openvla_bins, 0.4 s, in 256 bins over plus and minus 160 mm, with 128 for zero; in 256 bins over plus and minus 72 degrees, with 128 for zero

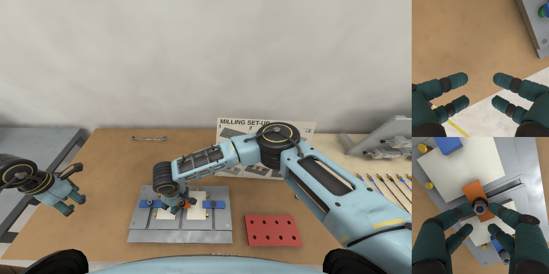R -113 254 549, 0 65 76, -42 69 -59, 23, tips 19 -20 131, 19 20 131, -19 19 131, -19 -20 131. L -449 217 479, -1 64 77, 82 44 -36, 29, tips 19 23 109, 19 -23 109, -19 -23 109, -19 23 109. Base. Head 0 50. Camera 668, 0 -65 -76

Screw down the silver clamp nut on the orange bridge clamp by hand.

131 137 121 128 75 65 52 128 128 128 128 128 128 128 128 128 128 128 128 128 128 128 128 128 128 67 128 128 128 128 128 128 128 128 128 128 128 128 128 128 128 128 128
